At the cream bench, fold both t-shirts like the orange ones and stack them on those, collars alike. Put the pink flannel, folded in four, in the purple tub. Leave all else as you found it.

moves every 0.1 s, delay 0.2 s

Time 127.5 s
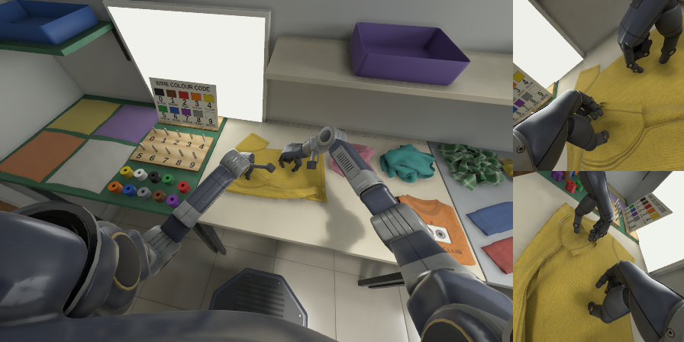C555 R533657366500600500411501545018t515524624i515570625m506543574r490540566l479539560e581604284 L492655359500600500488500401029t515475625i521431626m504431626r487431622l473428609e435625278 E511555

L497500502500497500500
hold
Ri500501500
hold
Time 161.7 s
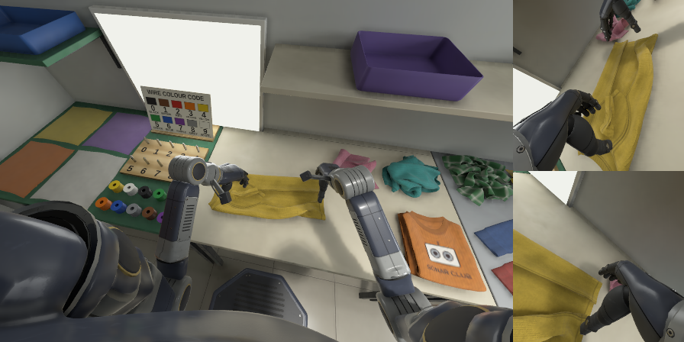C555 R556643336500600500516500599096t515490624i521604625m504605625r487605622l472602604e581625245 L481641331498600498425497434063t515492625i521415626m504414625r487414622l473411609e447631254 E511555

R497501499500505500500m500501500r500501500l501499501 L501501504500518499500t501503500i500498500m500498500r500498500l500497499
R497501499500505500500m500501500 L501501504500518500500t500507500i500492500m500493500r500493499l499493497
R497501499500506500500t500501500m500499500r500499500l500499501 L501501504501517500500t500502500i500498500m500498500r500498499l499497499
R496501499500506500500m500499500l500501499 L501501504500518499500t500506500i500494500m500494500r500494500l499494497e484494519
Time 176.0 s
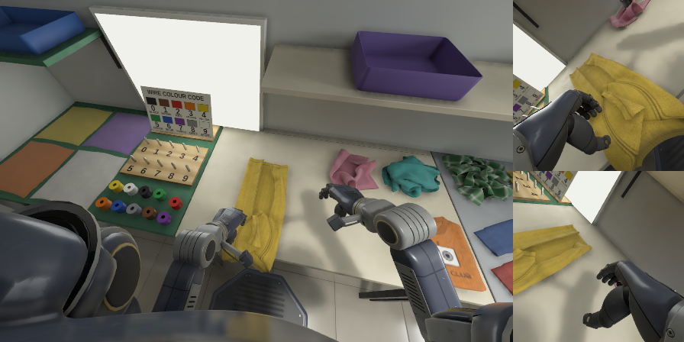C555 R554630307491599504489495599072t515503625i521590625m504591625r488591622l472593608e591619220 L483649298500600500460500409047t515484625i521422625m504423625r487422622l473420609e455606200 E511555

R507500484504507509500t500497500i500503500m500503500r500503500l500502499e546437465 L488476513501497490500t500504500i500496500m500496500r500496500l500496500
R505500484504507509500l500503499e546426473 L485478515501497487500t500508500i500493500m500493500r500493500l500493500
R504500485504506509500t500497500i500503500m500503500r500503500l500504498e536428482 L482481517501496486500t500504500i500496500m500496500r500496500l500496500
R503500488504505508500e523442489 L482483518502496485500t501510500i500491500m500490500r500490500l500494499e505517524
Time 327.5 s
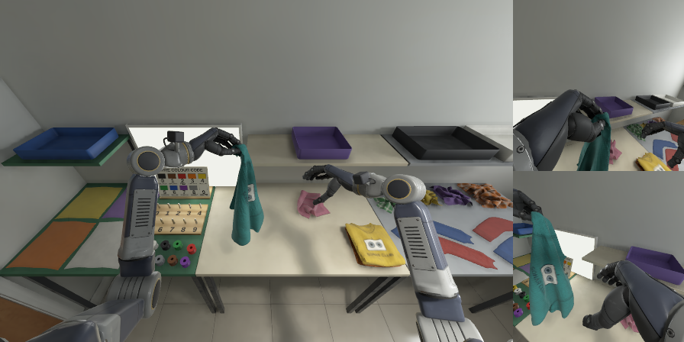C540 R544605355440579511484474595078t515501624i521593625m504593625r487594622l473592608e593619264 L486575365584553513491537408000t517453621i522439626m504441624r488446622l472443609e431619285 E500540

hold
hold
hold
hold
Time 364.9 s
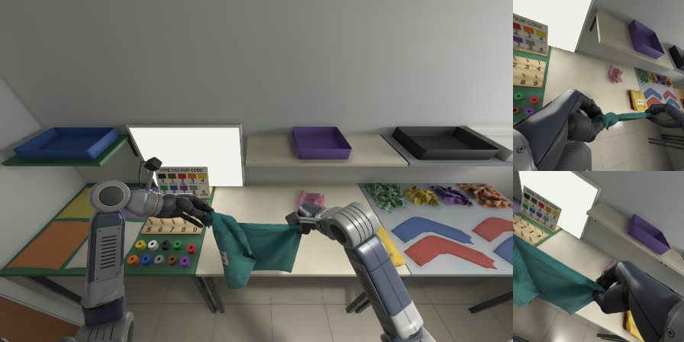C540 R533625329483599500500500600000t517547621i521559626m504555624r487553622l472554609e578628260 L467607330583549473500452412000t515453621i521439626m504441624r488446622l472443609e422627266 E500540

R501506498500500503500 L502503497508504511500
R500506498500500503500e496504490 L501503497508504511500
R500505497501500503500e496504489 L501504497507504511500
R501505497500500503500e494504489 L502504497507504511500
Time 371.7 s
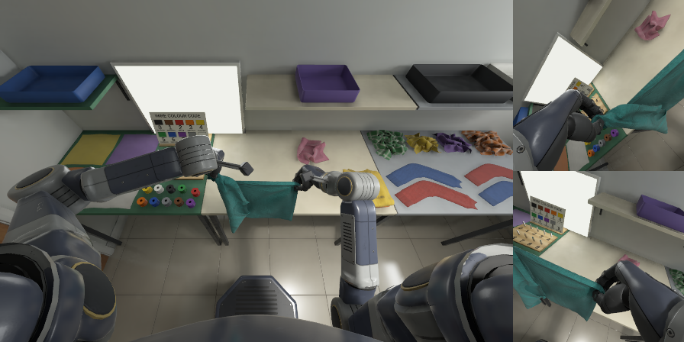C555 R534637330465593496501504600000t517547621i521559626m504555624r487553622l472554609e555631240 L467622333482598494490492401000t515452621i521439626m504441624r488446622l472443609e398582295 E500555

R500499500499499497500 L498501504499496485500
R500499500499499497500 L498502503499496484500
R500499500499500497500 L497502503499496484500
R500499499498500498500 L497502503500496485500
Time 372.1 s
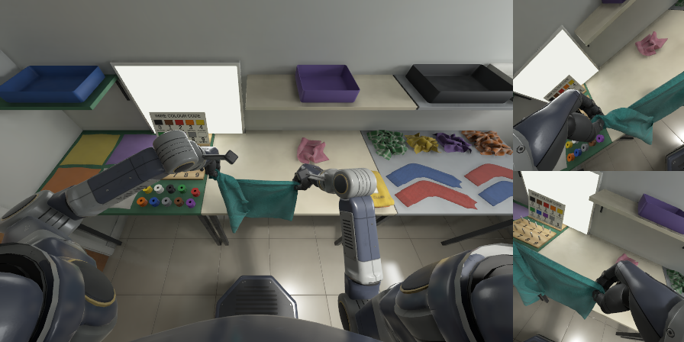C555 R534636331469595495500506600000t517547621i521559626m504555624r487553622l472554609e560630243 L467622335505599491494491401000t515452621i521439626m504441624r488446622l472443609e393589284 E500555

R500499499498500498500 L498501502500496487500
R500499500499500498500 L499501501500497489500
L499501501500497491500
R501499499500500499500 L500501501500498494500
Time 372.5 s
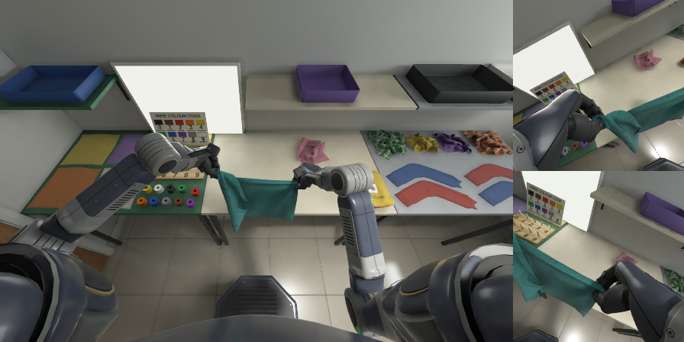C555 R534636331473596492500508600000t517547621i521559626m504555624r487553622l472554609e565630246 L466623337527596491498491400000t515452621i521439626m504441624r488446622l472443609e391597272 E500555

L500500500500499497500
hold
hold
hold
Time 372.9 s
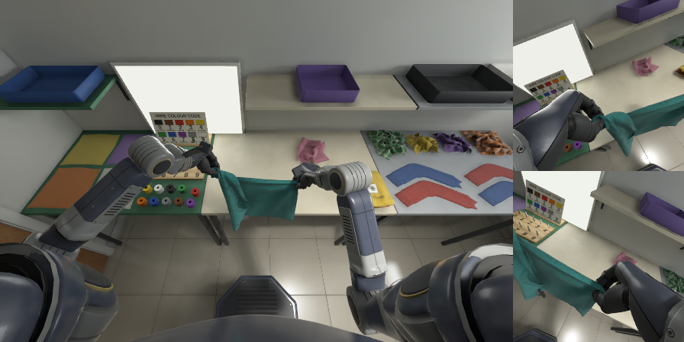C555 R534636331474596492500508600000t517547621i521559626m504555624r487553622l472554609e566629247 L466624337534594492500491400000t515452621i521439626m504441624r488446622l472443609e391600267 E500555

hold
hold
R500500499
R500503499e505502502 L500503499e500504500
R500508499e505507502 L500508499e500509500
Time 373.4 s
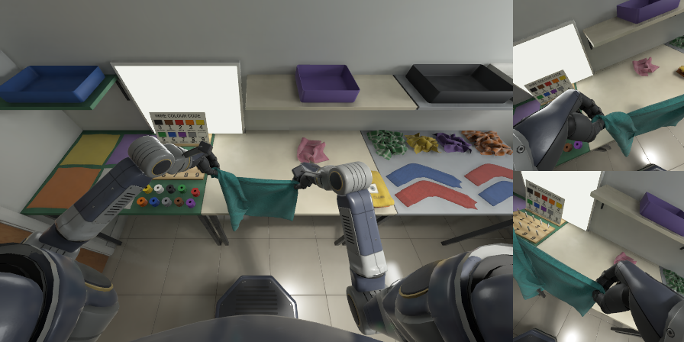C555 R534636331474596492500508600000t517547621i521559626m504555624r487553622l472554609e566629247 L466624337534594492500491400000t515452621i521439626m504441624r488446622l472443609e391600267 E500555

R501513498e503513502 L501512499e500514500
R501517498e502518502 L501516499e500517501
R500521499e500521501 L501521498e500521500
R500525499e496522498 L500525498e501523498
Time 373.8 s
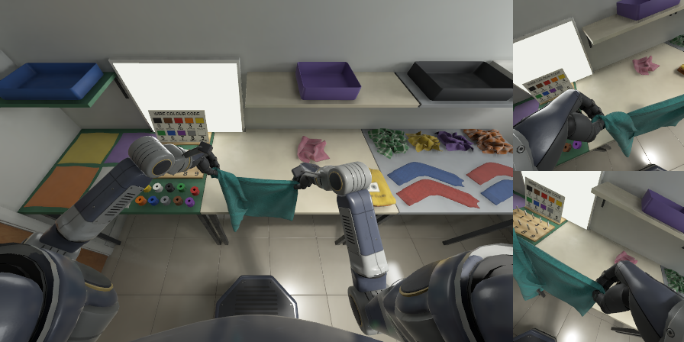C555 R534636331474596492500508600000t517547621i521559626m504555624r487553622l472554609e567628248 L466624337534594492500491400000t515452621i521439626m504441624r488446622l472443609e391599267 E500555

R501525499e495522497 L500525499e501523497
R501522499e499521500 L500522499e500521499
R500521498e500521501 L500521499e500521500
R500521498e501521501 L501520499e500521500
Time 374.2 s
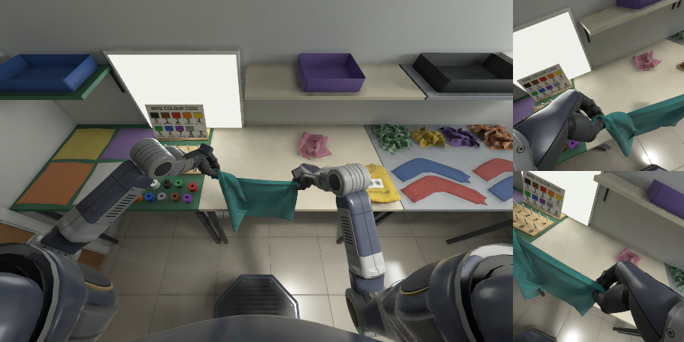C555 R534638331474596492500509600000t517547621i521559626m504555624r487553622l472554609e565628246 L466625337534594492500491400000t515452621i521439626m504441624r488446622l472443609e392600266 E500555

R500521499e501520501 L501520499e500521500
R501519499e502520502 L501519499e500520500
R501520499e501520502 L500520499e500521500
R500519499e502520502 L500519498e500520500
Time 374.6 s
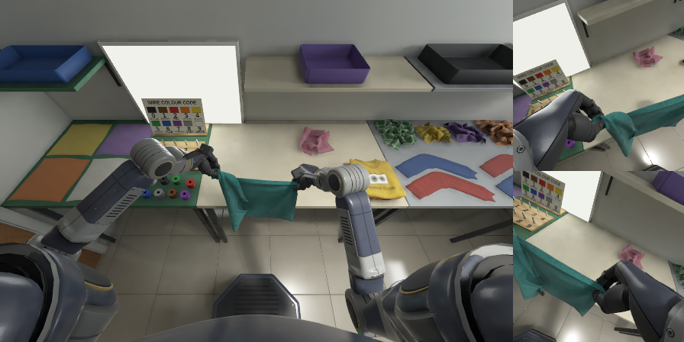C555 R534638331474596492500508600000t517547621i521559626m504555624r487553622l472554609e565628246 L466626337534594492500491400000t515452621i521439626m504441624r488446622l472443609e392600266 E500555

R500520499e501520501 L500519498e500520500
R500519498e502520502 L500519499e500520500
R501520498e502520502 L500520499e500520501
R501520499e501521502 L501520499e500520501
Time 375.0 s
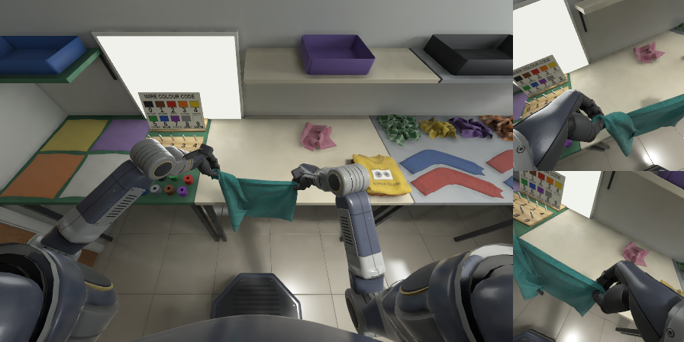C555 R534638331474596492500508600000t517547621i521559626m504555624r487553622l472554609e565628246 L466625337534594492500491400000t515452621i521439626m504441624r488446622l472443609e392600266 E500555

R500520499e501521502 L501520499e500521500
R500520499e502520502 L500519499e500521500
R501520499e501520501 L500520499e500521500
R501521499e500520501 L501520499e500520500
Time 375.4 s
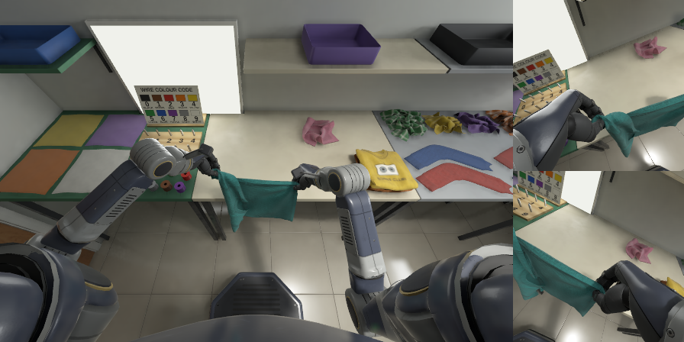C555 R534638331474596492500509600000t517547621i521559626m504555624r487553622l472554609e565628246 L466625337534594492500491400000t515452621i521439626m504441624r488446622l472443609e392600266 E500555

R500520499e501520501 L501520499e500520500
R500519499e502520502 L500519499e500520500
R500519499e502520502 L500519499e500520500
R501518499e503520503 L500518499e499519501
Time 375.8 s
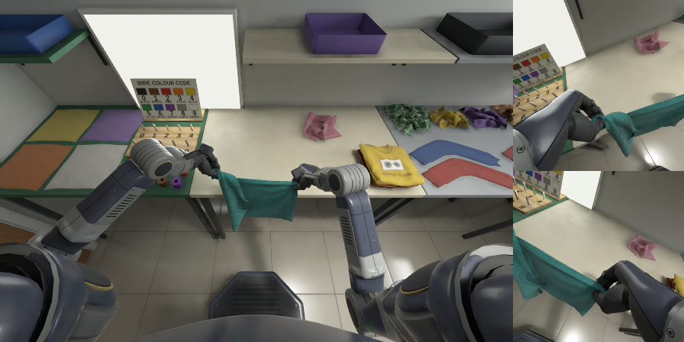C555 R534638331474596492500508600000t517547621i521559626m504555624r487553622l472554609e565628246 L466625337534594492500491400000t515452621i521439626m504441624r488446622l472443609e392600266 E500555

R501514499e507519506 L501514499e499517503
R500510499e507514506 L501509499e499513503
Re503507503 L500504499
hold
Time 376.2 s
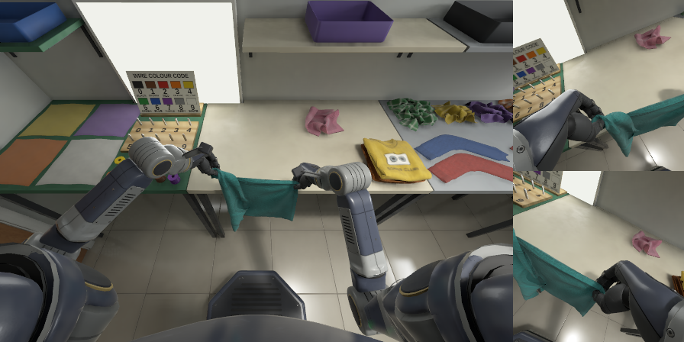C555 R534636331474596492500508600000t517547621i521559626m504555624r487553622l472554609e567628247 L466624337534594492500491400000t515452621i521439626m504441624r488446622l472443609e391600267 E500555

R501500498
hold
hold
hold
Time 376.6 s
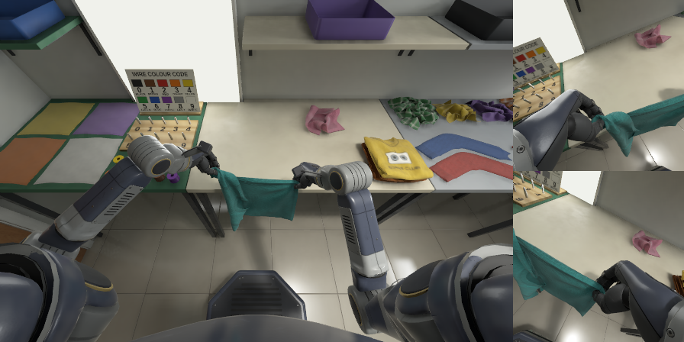C555 R534636331474596492500508600000t517547621i521559626m504555624r487553622l472554609e567629248 L466623337534594492500491400000t515452621i521439626m504441624r488446622l472443609e391600267 E500555

hold
hold
R500500499 B504499500
B513496500
B525492500
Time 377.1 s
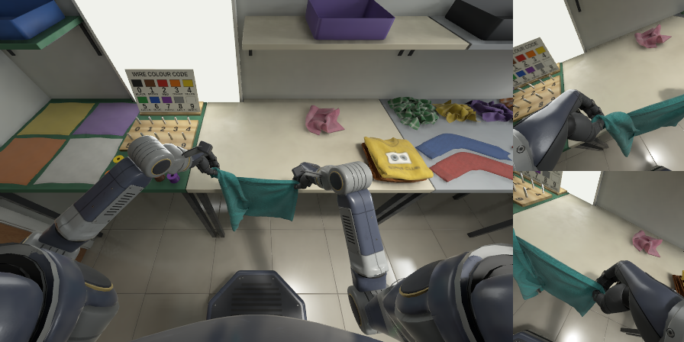C555 R534636331474596492500508600000t517547621i521559626m504555624r487553622l472554609e567629248 L466623337534594492500491400000t515452621i521439626m504441624r488446622l472443609e391600267 E500555

B536488500
B545486500
B551484501
B553484501
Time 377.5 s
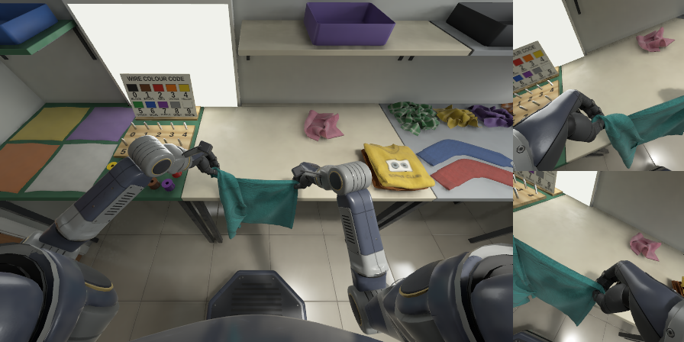C555 R534636332474596492500508600000t517547621i521559626m504555624r487553622l472554609e566629246 L466623338534594492500491400000t515452621i521439626m504441624r488446622l472443609e391600266 E500555

B552484500
L500499498 B548485500
R500499498500500500500 B542487501
B532490501
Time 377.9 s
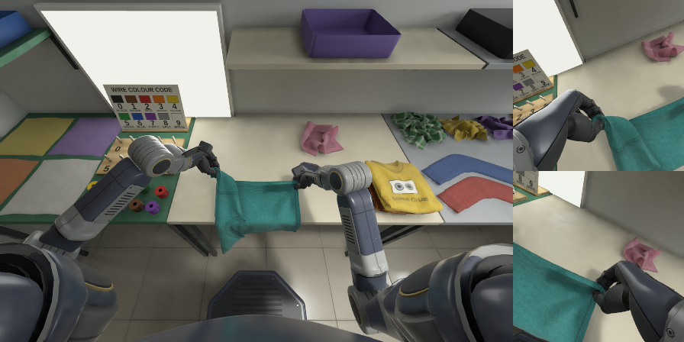C555 R534636331474596492500509600000t517547621i521559626m504555624r487553622l472554609e566629245 L466624337534594492500491400000t515452621i521439626m504441624r488446622l472443609e390600264 E500555

B521493500
B509497500
hold
hold
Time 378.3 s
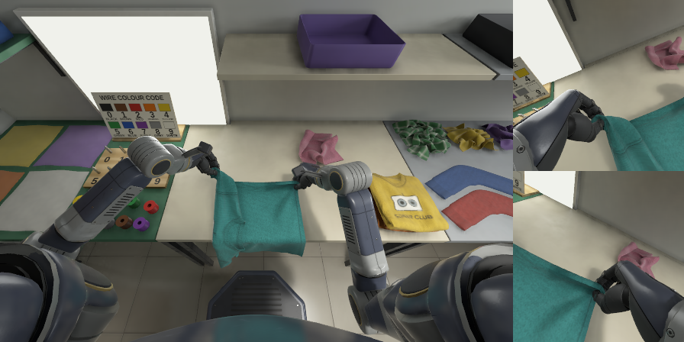C555 R534636330474596491500509600000t517547621i521559626m504555624r487553622l472554609e566629246 L466624336534594491500491400000t515452621i521439626m504441624r488446622l472443609e391600265 E500555

hold
R501501501
hold
hold
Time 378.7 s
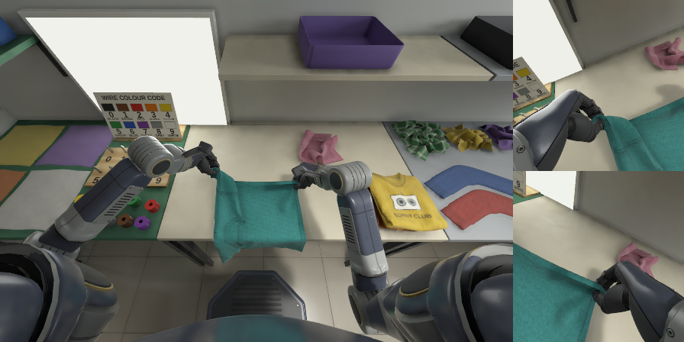C555 R534636331474596492500509600000t517547621i521559626m504555624r487553622l472554609e567629248 L466623337534594492500491400000t515452621i521439626m504441624r488446622l472443609e391600268 E500555

hold
hold
hold
hold
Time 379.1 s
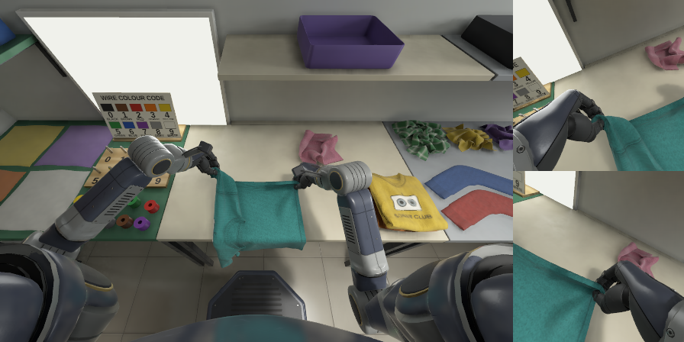C555 R534636331474596492500509600000t517547621i521559626m504555624r487553622l472554609e567629248 L466624337534594492500491400000t515452621i521439626m504441624r488446622l472443609e391600267 E500555

hold
hold
hold
R500501501 L500500502
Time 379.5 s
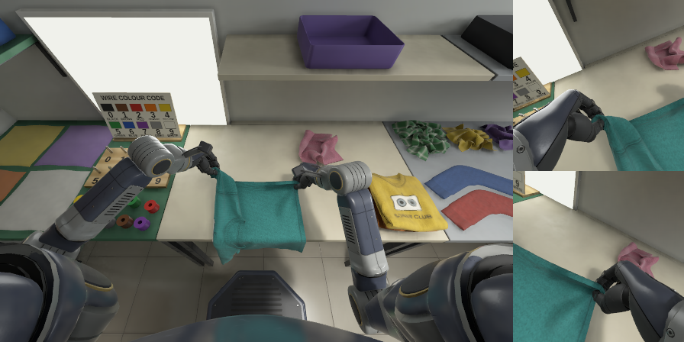C555 R534636331474596492500509600000t517547621i521559626m504555624r487553622l472554609e567629248 L466624337534594492500491400000t515452621i521439626m504441624r488446622l472443609e391600267 E500555

R500502504499500499500 L501502506499500500500
R501503507498500499500 L501504511498500500500
R501504510497500499500 L500506515497500500500
R501506512497500498500 L501508518497500500500
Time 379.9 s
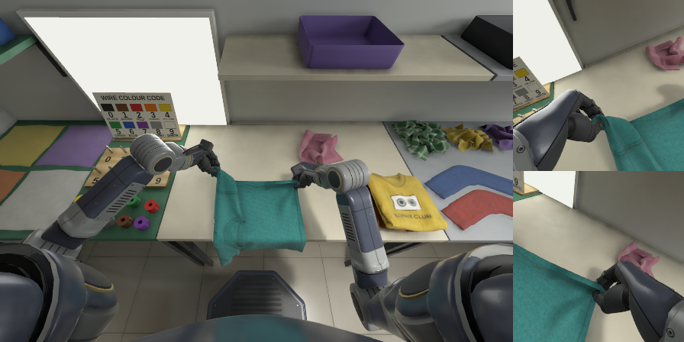C555 R534637332475596491500510600000t517547621i521559626m504555624r487553622l472554609e569629249 L466624339534593491500490401000t515452621i521439626m504441624r488446622l472443609e392600269 E500555

R501506514497500498500 L501509520497500500500
R500506515497500498500 L501509520497500500500
R500506515498500498500 L500508521498500500500e505494517
R500506514498500498500 L500509521498500500500e505493517
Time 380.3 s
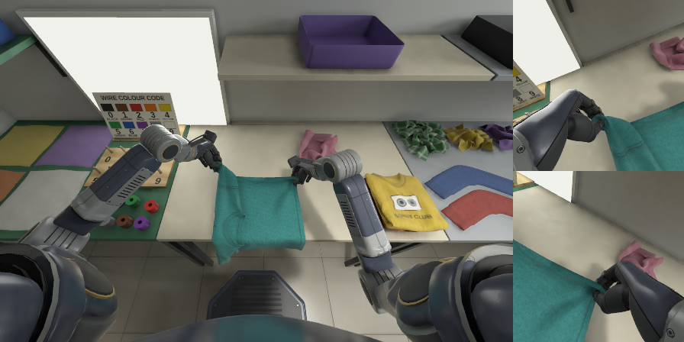C555 R534639338477596486501515599000t517547621i521559626m504555624r487553622l472554609e575626257 L467628348534593486500485401000t515452621i521439626m504441624r488446622l472443609e394599275 E500555

R500506514498499498500 L500510521498500500500
R500505515498499498500 L501509521498500500500
R501505515498500498500 L501509521498500500500
R501505514498500498500 L501510521
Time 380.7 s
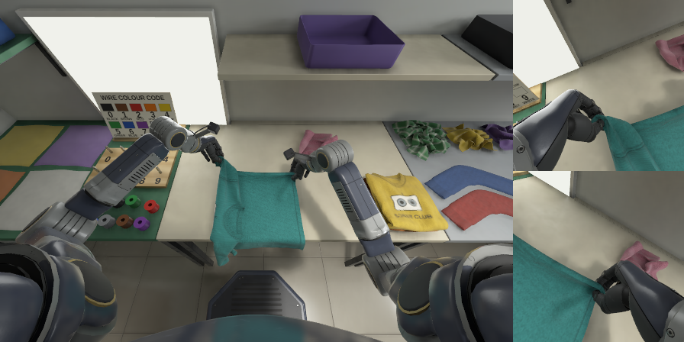C555 R534642345481596482500519598000t517547621i521559626m504555624r487553622l472554609e579623265 L467632357534592482500481402000t515452621i521439626m504441624r488446622l472443609e396596282 E500555

R500505514498500498500 L500510521499500500500
R500504515498500498500 L500509520498500500500
R501504515499499498500 L500509520
R501504514499499498500 L501510520499500500500e511493515
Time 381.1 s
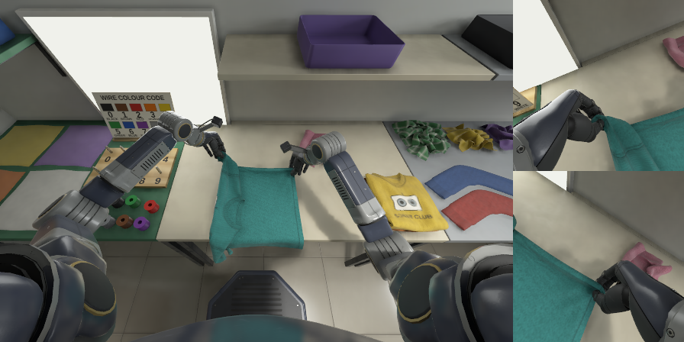C555 R534645351484596478501522597000t517547621i521559626m504555624r487553622l472554609e580619273 L467637367534592479499478403000t515452621i521439626m504441624r488446622l472443609e401595288 E500555

R500504514499500498500 L501511520499500500500
R500504515499500498500 L501510520
R501504514499499497500 L500510520499499500500
R500503512e501490514 L500509518
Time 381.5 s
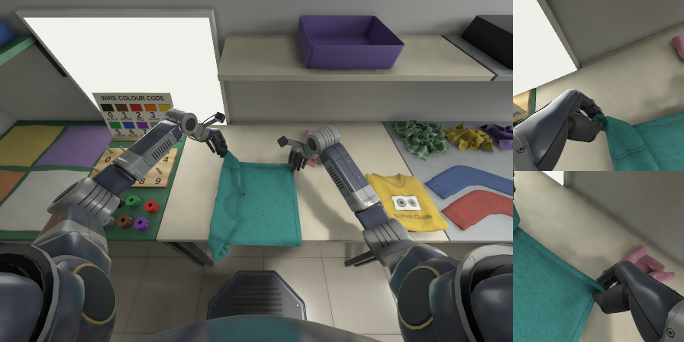C555 R535647358487596476501525597000t517547621i521559626m504555624r487553622l472554609e580615279 L467642376534591477499476403000t515452621i521439626m504441624r488446622l472443609e406593294 E500555

R500502510500500499500 L501508514
R501501507500500499500 L501505510
R500501505500500499500 L500503507
L499501503500500501500
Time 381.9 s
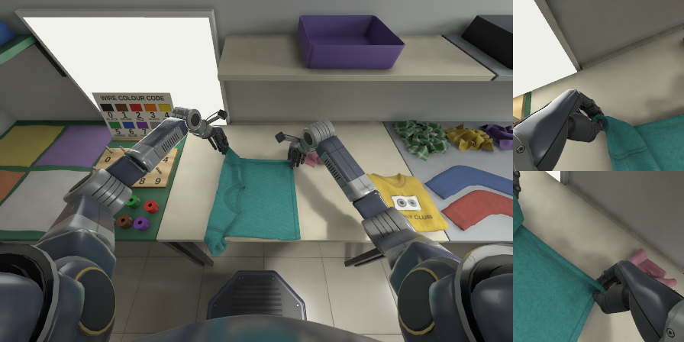C555 R535649363490596474501526597000t517547621i521559626m504555624r487553622l472554609e580612285 L467646383534591476500474403000t515452621i521439626m504441624r488446622l472443609e412592299 E500555

L500500500
hold
hold
hold
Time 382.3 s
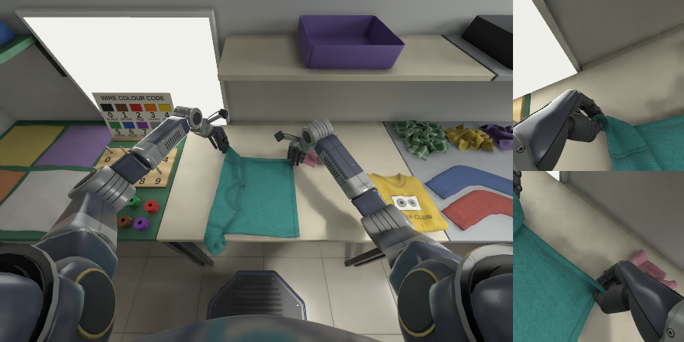C555 R535649364491596474501526597000t517547621i521559626m504555624r487553622l472554609e580611286 L467647385534591476500474403000t515452621i521439626m504441624r488446622l472443609e414591301 E500555

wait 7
Lt502488495i500515495m500504499
L500499499501500500500t502491496i500514495m500503499
L500500500502500500500t501496498i499511496m500502499r500499500l500499500
L500500500502500500500t500507501i499504498m500499500r500495500l500495500
L500499499502500500500t499515503i499498499m500497500r500492500l500493500
L500499499502500500500t500515503m500497501l500493500
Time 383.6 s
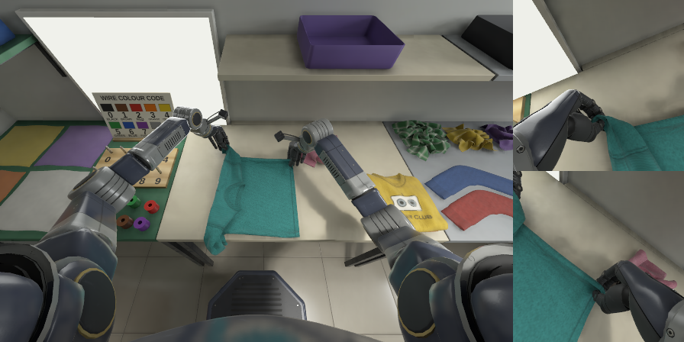C555 R535649364491596474501526597000t517547621i521559626m504555624r487553622l472554609e580611286 L467647385534591477500475403000t516453621i522440626m504441625r488445622l472443609e413592301 E500555

L500500499502500500500t500515502i500492500m500495500r500493500l500493500
L500500499t500507501i500495501m500496501
L500500499502500500500t500506500i500494500m500494500r500494500l500494500
Li500497500
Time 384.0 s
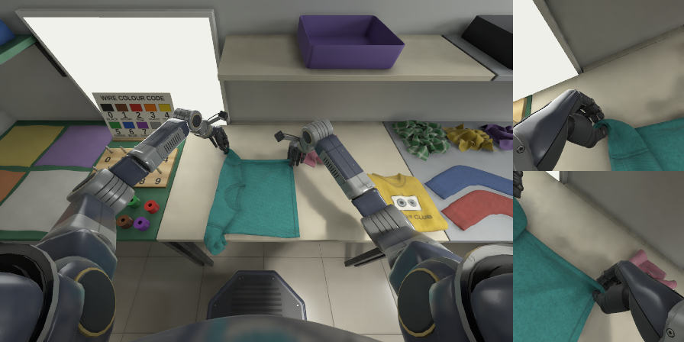C555 R535649364491596474501526597000t517547621i521559626m504555624r487553622l472554609e580611286 L467647385534592479500478402017t515469624i521437625m504437625r488437622l472435609e413593300 E500555

L500500499502500500500t500505500i500495500m500495500r500494500l500494500
Li500497500r500497500l500497500
L500500500501500499500t500505500i500495500m500495500r500495500l500495500
L500499500502500500500t500504500
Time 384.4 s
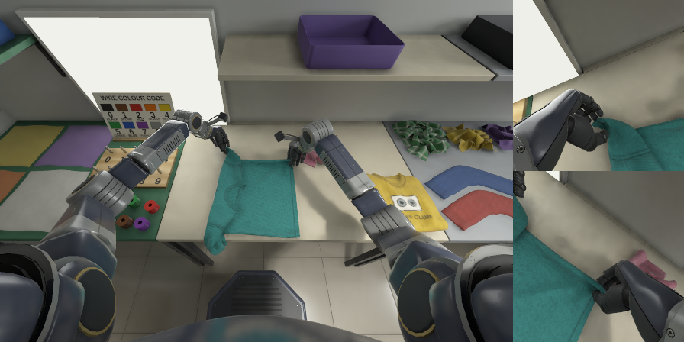C555 R535649364491596474501526597000t517547621i521559626m504555624r487553622l472554609e580611286 L467648385534592482500481402029t515475624i521431625m504431625r488431622l472429609e412593299 E500555

hold
hold
L500499499
hold
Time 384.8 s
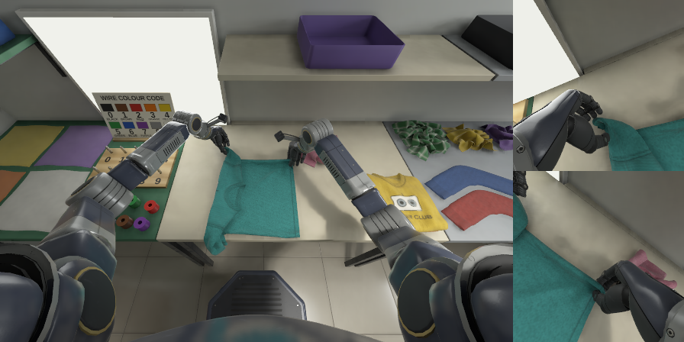C555 R535649364491596474501526597000t517547621i521559626m504555624r487553622l472554609e580611286 L467648386534593484500483402039t515480624i521426625m504426625r487426622l472424609e412594298 E500555

Lt500501500i500499500m500499500r500499500l500499500
L500497499501502501500
L499494500503505502500t500503500i500497500m500497500r500497500l500497500
L498490500504507503500m500498500
L498488500505509504500t500503500i500497500m500497500r500497500l500497500
L498487500506512505500e496492503
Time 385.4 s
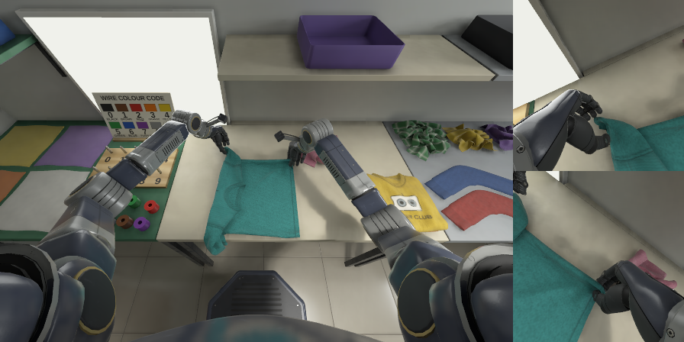C555 R535649364491596474501526597000t517547621i521559626m504555624r487553622l472554609e580611286 L467646386531594485495485401043t515482624i521424625m504424625r487424622l472422609e411594298 E500555

L499487499506515505500t500502500i500498500m500498500r500498500l500498500e496491503
L500488498505516504500
L501490497504516504500t501502500m500499500
L501490497504516504500i500499500r500499500
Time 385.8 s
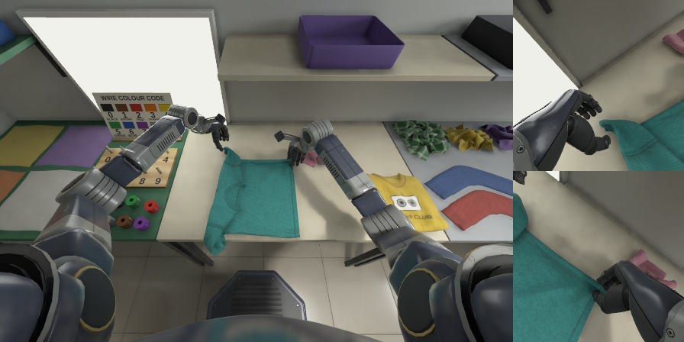C555 R535649364491596474501526597000t517547621i521559626m504555624r487553622l472554609e580611286 L466641386521597488477493403048t514485624i521422625m504421625r487421622l472419609e409591299 E500555

L502490496505516503500m500499500r500499500l500499500
L501491495505516503500
L501492494504516503500t500501500i500499500m500499500r500499500
L501492493503517502500
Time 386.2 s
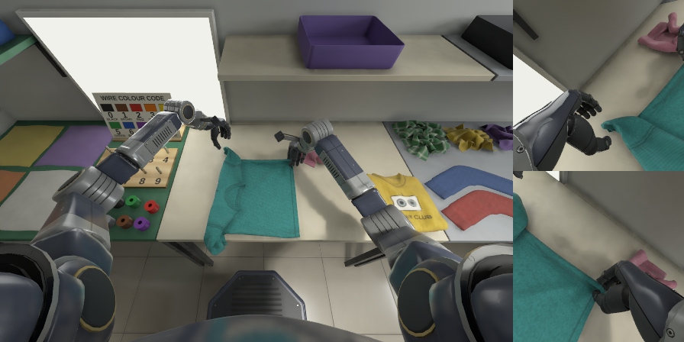C555 R535649364491596474501526597000t517547621i521559626m504555624r487553622l472554609e580611286 L466637385513599490454497411051t515486624i521421625m504420625r487420622l472418609e409589299 E500555

L500494492503517502500
L500496493503516501500e499496502
L500497493502514501500
L500497494501510501500
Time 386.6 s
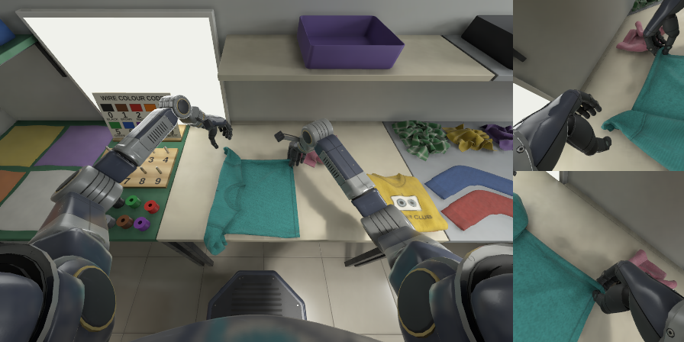C555 R535649364491596474501526597000t517547621i521559626m504555624r487553622l472554609e580611286 L466635383508599493433500426052t515487624i521420625m504420625r487420622l472418609e408589299 E500555

L501498495501507501500
hold
L500499498500501500500
hold
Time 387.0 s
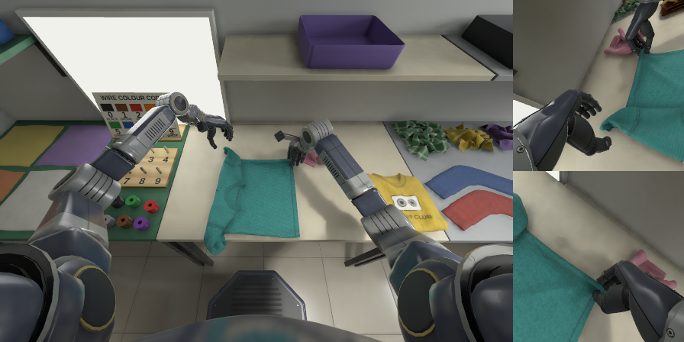C555 R535649364491596474501526597000t517547621i521559626m504555624r487553622l472554609e580611286 L466634381505600494423500436052t515487624i521420625m504420625r487419622l472418609e408587300 E500555

hold
L502500497500502501500
L503500494500505502500r500499500l501499500
L505500491500508503500
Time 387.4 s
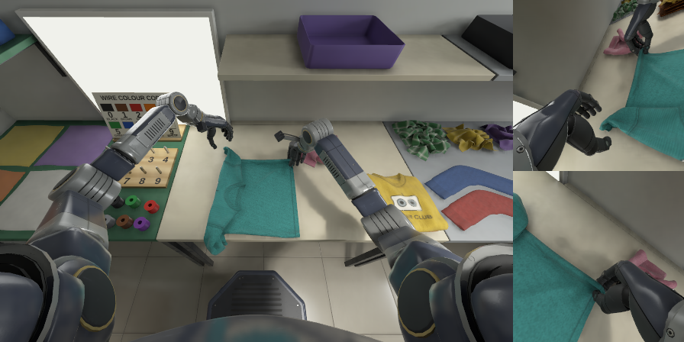C555 R535649364491596474501526597000t517547621i521559626m504555624r487553622l472554609e580611286 L466634381505600494423500436052t515487624i521420625m504420625r487419622l472418609e408587300 E500555

L507500490500510504500t500501500i500499500m500499500l500499500
L508501488500512506500
L509502486500514506500
L510503486500514506500
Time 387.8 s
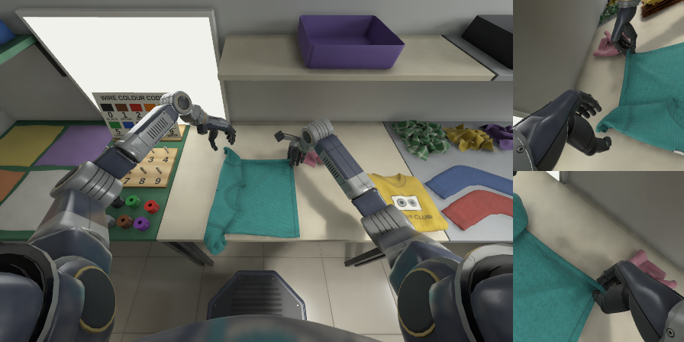C555 R535649364491596474501526597000t517547621i521559626m504555624r487553622l472554609e580611286 L468634377499600493415496447053t515487624i521420625m504419625r487419622l473417609e409587301 E500555

L511504486500514506500l500499500
L511505487500513506500
L510505487499513506500
L511505488499513505500
